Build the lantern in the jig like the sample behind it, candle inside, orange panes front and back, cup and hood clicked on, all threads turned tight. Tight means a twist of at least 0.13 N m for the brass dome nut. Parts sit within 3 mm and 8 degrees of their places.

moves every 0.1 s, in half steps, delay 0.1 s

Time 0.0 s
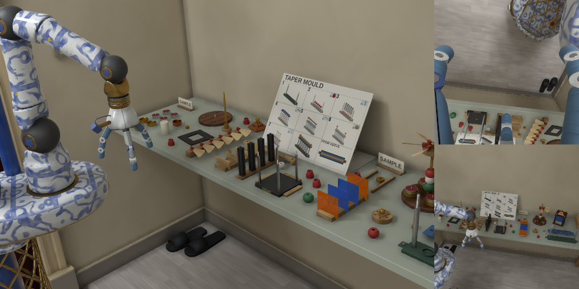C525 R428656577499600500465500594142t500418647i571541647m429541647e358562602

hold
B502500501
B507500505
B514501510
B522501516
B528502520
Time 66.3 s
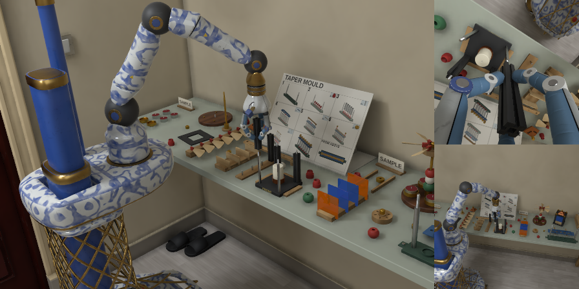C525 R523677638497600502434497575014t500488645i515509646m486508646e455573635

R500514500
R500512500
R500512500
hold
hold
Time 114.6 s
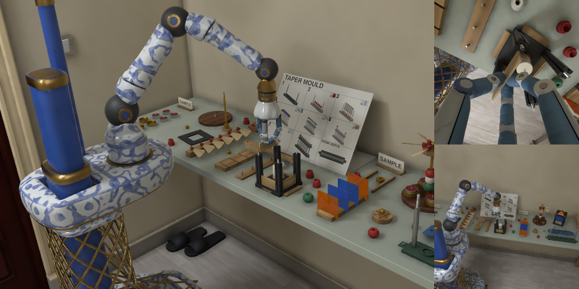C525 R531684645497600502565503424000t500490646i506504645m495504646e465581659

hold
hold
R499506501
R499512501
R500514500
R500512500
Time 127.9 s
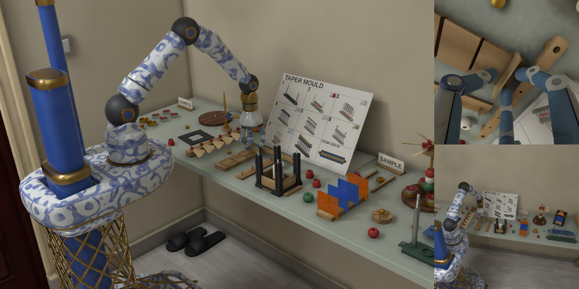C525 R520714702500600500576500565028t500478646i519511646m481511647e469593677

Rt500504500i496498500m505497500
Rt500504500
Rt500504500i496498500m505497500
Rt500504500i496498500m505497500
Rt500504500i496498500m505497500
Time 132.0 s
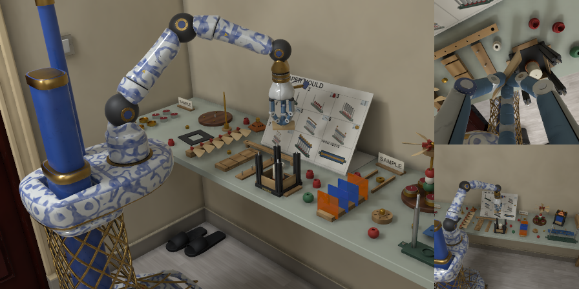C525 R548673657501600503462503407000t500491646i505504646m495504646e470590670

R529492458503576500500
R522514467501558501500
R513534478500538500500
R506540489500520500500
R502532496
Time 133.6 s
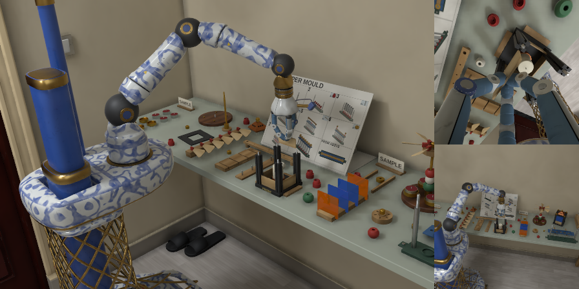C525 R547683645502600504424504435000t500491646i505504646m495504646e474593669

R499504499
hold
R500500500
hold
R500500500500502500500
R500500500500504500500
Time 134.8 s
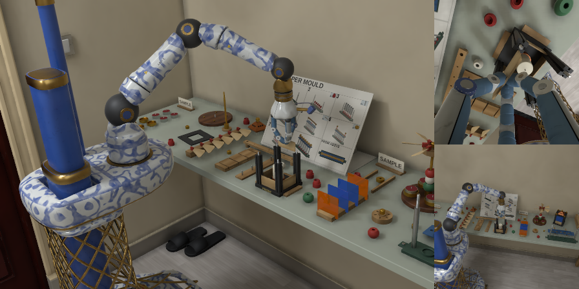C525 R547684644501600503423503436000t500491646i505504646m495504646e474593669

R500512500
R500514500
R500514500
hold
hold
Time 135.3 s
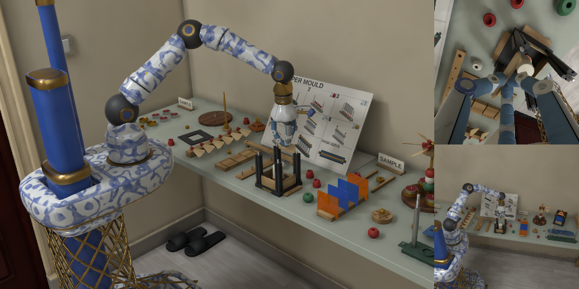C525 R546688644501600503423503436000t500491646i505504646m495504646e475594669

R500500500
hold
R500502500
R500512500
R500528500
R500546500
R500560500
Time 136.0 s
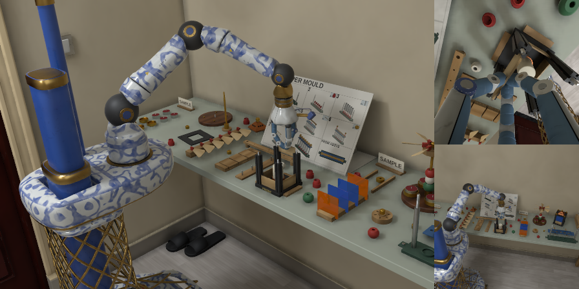C525 R547692644501600503423503436000t500491646i505504646m495504646e477597669

R500568500
R500568500
R500558500
R499548501
R500534500
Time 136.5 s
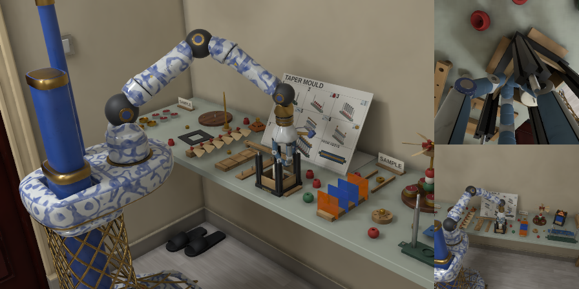C525 R547708644501600503423503436000t500491646i505504646m495504646e482604669

R500522500t500516491i482489486m519488486
R500510500t500506497i493496496m507496496
Rt500499500i501500500m499500500
Rt500499500i501500500m499500500
Rt500498500i501500500m499500500
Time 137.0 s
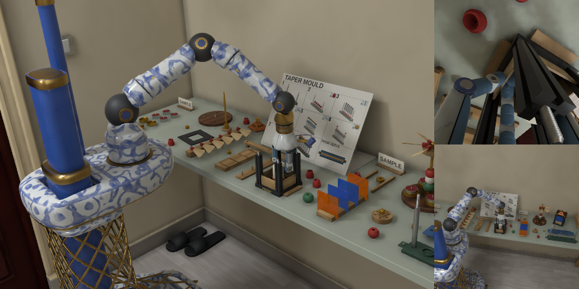C525 R546713644502600503423503436004t500488647i507505646m493505647e483606669

Rt500498499i502501499m498501499
Rt500496499i505502499m494503499
Rt500496500i505502500m493503500
Rt500498501
Rm498501501
hold
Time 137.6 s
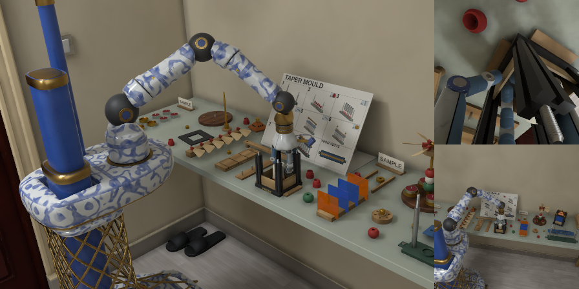C525 R546713644502600503423503436015t500484647i512507646m486508646e483606669

Ri501501501
hold
Ri501500500
hold
R500498500
R500486500
R500470500e490488506
R500446500
R500426500
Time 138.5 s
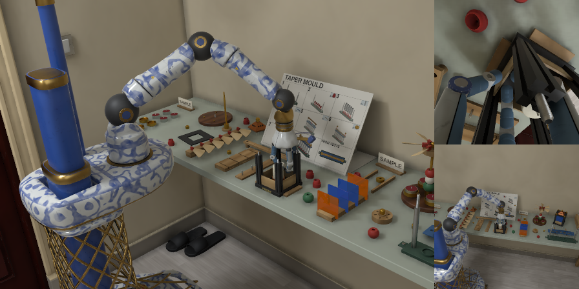C525 R546708644502600503423503436015t500484647i513507646m487508647e481603670

R499406499
R499396499500496500500t500498500i502502500m498501500
R497406497500484500500t500494500i506504500m494503500
R496426493500468500500
R492454488497442500500
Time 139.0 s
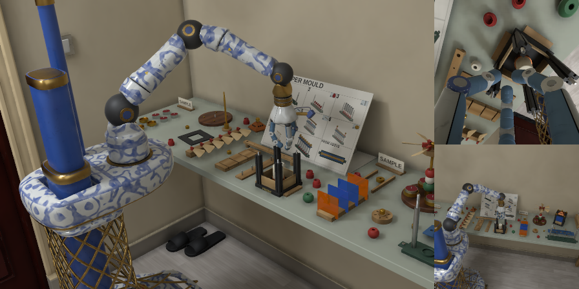C525 R546684644502600504429504430022t500481647i516510646m484510647e473592668

R490476485497420500500
R487492482497408500500
R487500479499404499500
R487504482499402499500
R487504482497400497500
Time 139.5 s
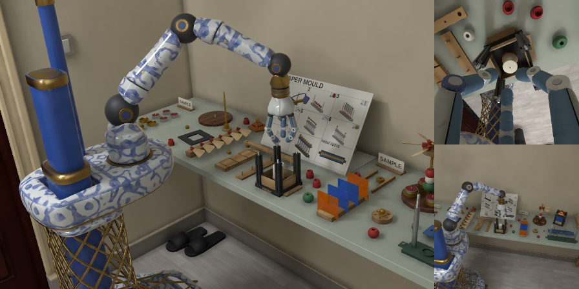C525 R543680640501600503497503400028t500478647i519511646m481511647e470586660

R486504481497400497500
R486502481499402499500
R486502481497402500500
R486504481497400500500
R486504481497402500500
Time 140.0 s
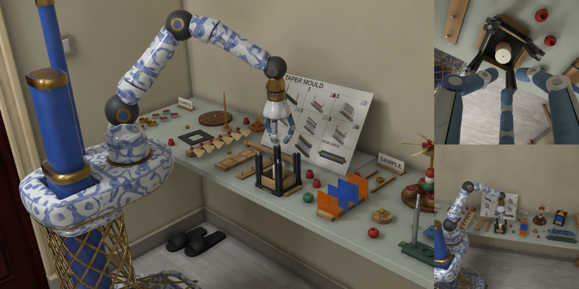C525 R539681635501600502578500437028t500478647i519511646m481511647e468582652

R487502482500402500500
R487502482500400500500
R486504481497402500500
R486504481497404500500
R488502484499410501500
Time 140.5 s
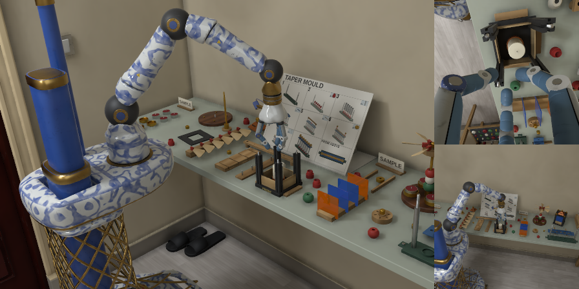C525 R535682630500600501598499522028t500478647i519511646m481511647e465580644

R491502487500428500500
R492502491500452500500
R496500496500474500500
hold
hold
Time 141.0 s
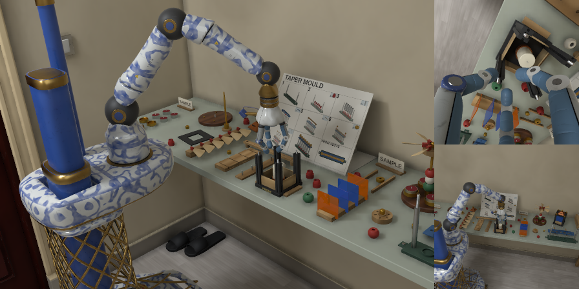C525 R533682627500600501576499565028t500478647i519511646m481511647e464579641

hold
B500498500
B500491500
B500482500
B500472500
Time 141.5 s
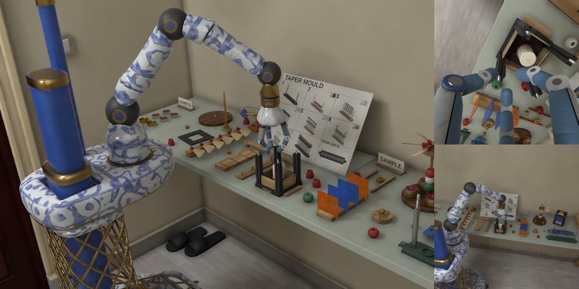C525 R535682625500600501576499565028t500478647i519511646m481511647e467579638

B500464500
B501457500
B501452500
B500449499
B500449499
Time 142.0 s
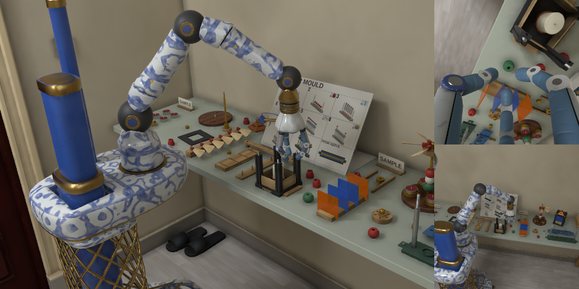C525 R550683607500600501576500565028t500478647i519511646m481511647e482579621

B500450500
B501452500
B501457500
B500463500
B500472500
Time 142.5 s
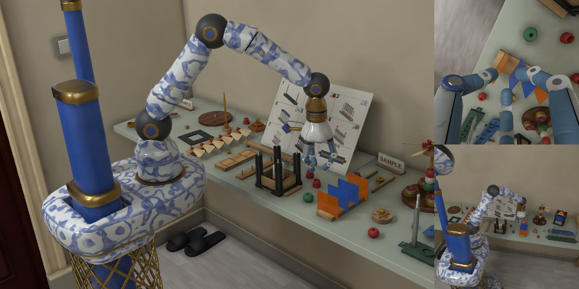C525 R566683589500600501576500565028t500478647i519511646m481511647e497579602

B500481500
B500490500
hold
hold
hold
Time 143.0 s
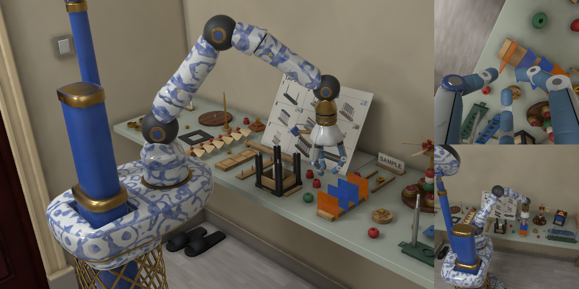C525 R569682585500600501576499565028t500478647i519511646m481511647e501579598

hold
R501514501
R501532501
R503552500
R503560500
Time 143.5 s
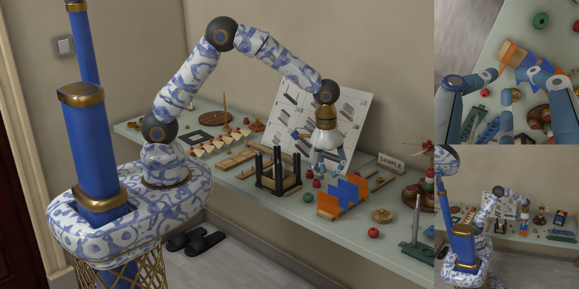C525 R570689585500600501576500565028t500478647i519511646m481511647e503581598

R501554501
R500538500
R499518499
hold
R500500500
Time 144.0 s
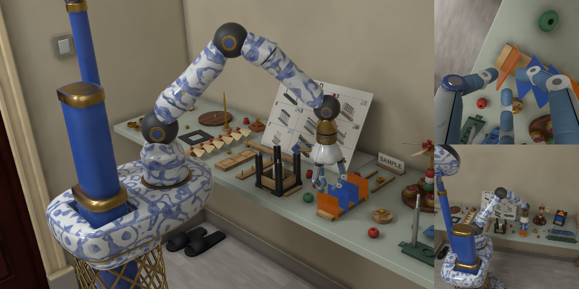C525 R570697585500600501576500565028t500478647i519511646m481511647e507584598

hold
R500502500
R504508502499500501500
R508516503
R510526502
R506532500
R501530499
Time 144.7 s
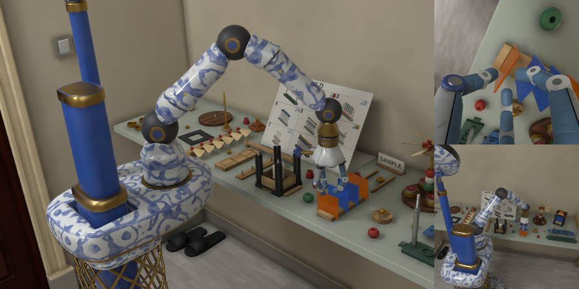C525 R571702585499600500576501565028t500478647i519511646m481511647e511588598

R500522500
R500512500
hold
hold
Rt500504500i498499500m503498500
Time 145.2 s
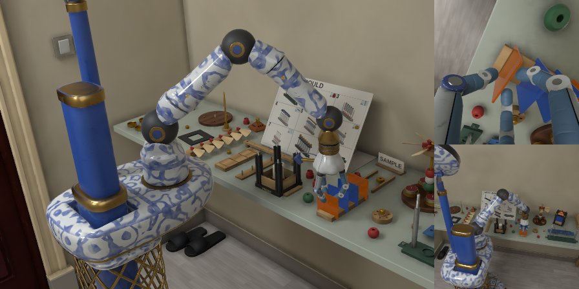C525 R571706585499600500576500565028t500478647i519511646m481511647e512589598

Rt500506500i496498500m505497500
Rt500506500
Rt500506500i496497500m505497500
Rt500506500i496497500m505497500
Rt500506500i496497500m505497500
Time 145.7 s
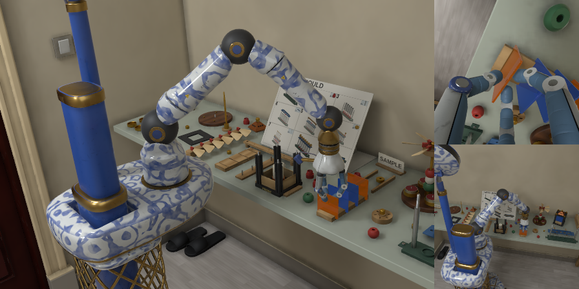C525 R571706585499600500576500565014t500487647i514508647m487508647e512589598

Rt500506500i496498500m505497500
Rt500506499i496498500m505497499
Rt500501499i495497500m501499499
hold
Ri494496499
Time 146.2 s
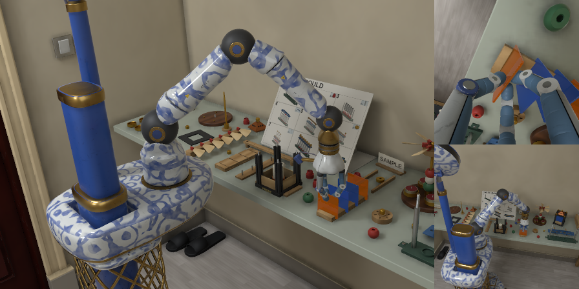C525 R571706585499600500576500565007t500490647i510506648m490507647e512589598

Rt500505497i495497497m505496497
Rt500514493i487492491m515490491
Rt500521488i479487483m523486483
Rt500523486i478485481m524485481
Ri479485482m522485482
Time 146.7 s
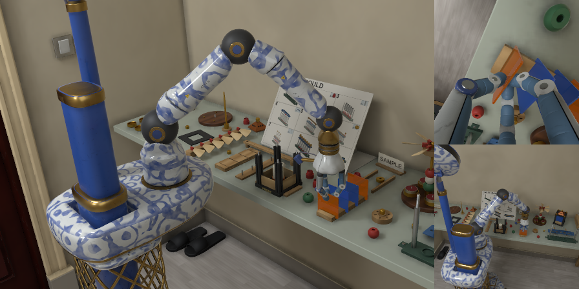C525 R571706585499600500576500565000t500492646i505505645m494505645e512589598

Rt500521487
Ri480484483
Rm521484483
R500498500
R500490500
R499480499501500501500
R499462499
R500446500
R499424501
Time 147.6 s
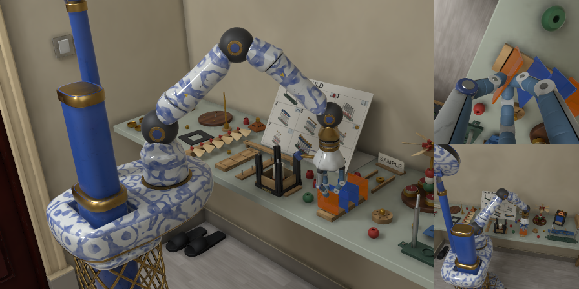C525 R571700585499600501576501565000t500492646i505505645m494505645e509586598

R499406501
R491398508i481483483m520483483
R482404519
R467424535
R453446550
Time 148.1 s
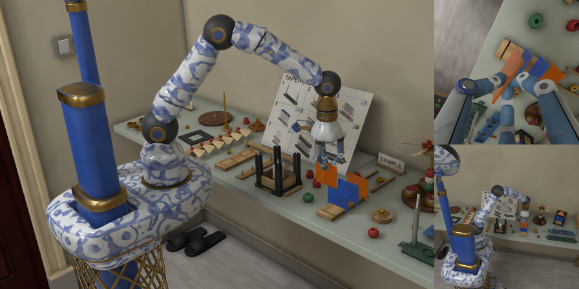C525 R569676588499600501576500565000t500492646i506505645m494505645e496576600

R436472570
R424488583
R417498590
R415502589
R417504587t500522486i482482483m519483483
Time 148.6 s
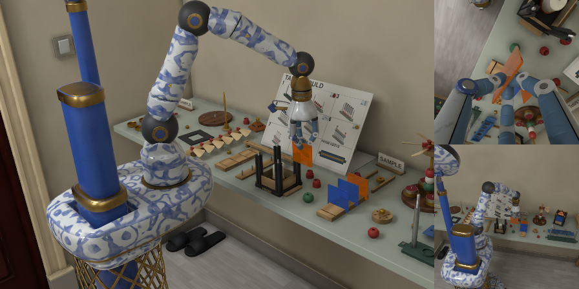C525 R550671608499600500576500565000t500492646i506505645m494505645e479567606

R420502585
R432502574503500503500
R446502559
R462502542
R476500527
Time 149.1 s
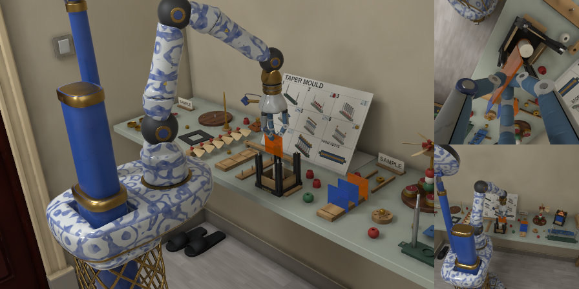C525 R533671628499600501576501565000t500492646i506505645m494505645e469564607

R488500513
Ri483482484m518483484
hold
hold
R500508500
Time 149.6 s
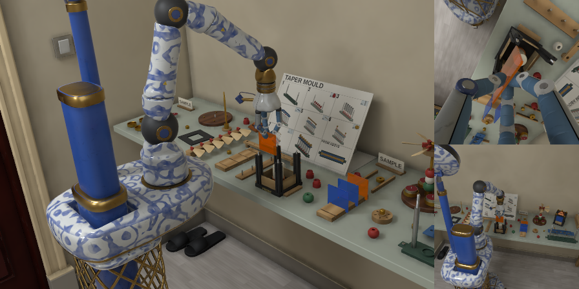C525 R531672630498600501576501565000t500492646i506505645m494505645e468564608

R500518500500498500500
R500522500
R499520501
hold
R500502500
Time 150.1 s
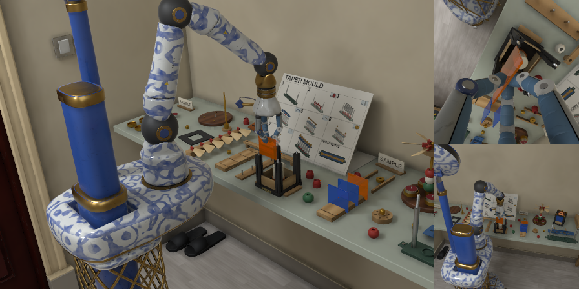C525 R530676630498600501575501566000t500492646i506505645m494505645e470565609

Rt500522485i484482485m517482485
hold
R500502500
R500506500
R500512500
R500516500
R500516500
